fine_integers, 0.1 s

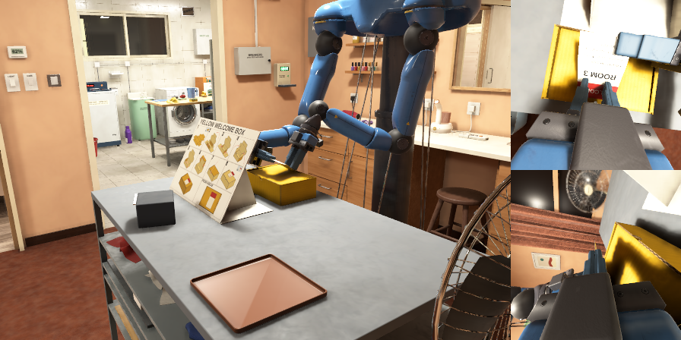R 547 -43 973, 8 99 -8, 36 -11 -92, 0. L 479 -9 944, 56 -4 -83, -8 -100 0, 28. Base. Camera 1422 1055 1316, -57 -78 -26, -80 60 -3
54690,-4304,97295,-16482,-2479,-3528,0,47911,-887,94368,29800,-1245,9136,2806,0,0,0

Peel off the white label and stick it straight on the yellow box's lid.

54509,-4325,97164,-16482,-2479,-3528,6,47929,-886,93139,29775,-1257,9122,2806,12,17,1
